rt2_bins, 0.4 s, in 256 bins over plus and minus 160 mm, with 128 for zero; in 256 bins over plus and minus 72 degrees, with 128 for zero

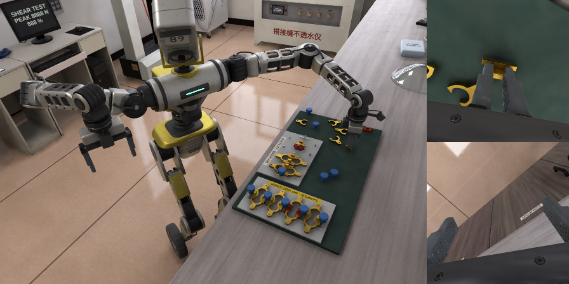R 293 -362 297, 0 0 -100, 0 100 0, 110. L 437 507 44, -1 0 -100, 64 -77 -1, 13. Base. Camera 1043 -392 881, -70 34 -63, 49 87 -8

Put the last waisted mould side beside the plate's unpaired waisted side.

0 128 128 128 128 128 128 0 100 105 142 128 128 163 255 128 128 128
